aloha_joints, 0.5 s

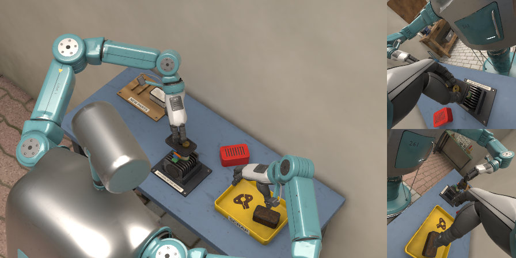R joints 117 66 -90 110 127 -74 -47, 439 -228 183, 0 1 -100, -1 100 1, 96, tips 15 -11 123, 21 104 124, 4 104 125. L joints 125 32 -106 93 143 -71 -70, 455 74 177, 0 1 -100, 51 86 1, 26, tips 15 -26 124, 21 -67 126, 4 -67 126. Torso joints 209. Base. Camera -411 -739 1680, 48 41 -78, 66 -75 1
[2.187, 0.557, -1.847, 1.629, 2.499, -1.233, -1.218, 0.27, 0.015, -0.026, 0.124, 0.021, -0.067, 0.126, 0.004, -0.067, 0.126, 2.034, 1.157, -1.563, 1.919, 2.216, -1.298, -0.822, 1.00, 0.015, -0.011, 0.123, 0.021, 0.104, 0.124, 0.004, 0.104, 0.125, 0.209, 0.000, 0.000, 0.000]

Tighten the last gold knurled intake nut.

[2.713, 0.543, -2.362, 2.105, 2.131, -0.445, 0.085, 0.27, 0.015, -0.026, 0.124, 0.021, -0.068, 0.126, 0.004, -0.067, 0.126, 2.034, 1.157, -1.563, 1.918, 2.215, -1.298, -0.823, 1.00, 0.016, -0.011, 0.123, 0.021, 0.104, 0.124, 0.004, 0.105, 0.125, 0.209, 0.000, 0.000, 0.000]
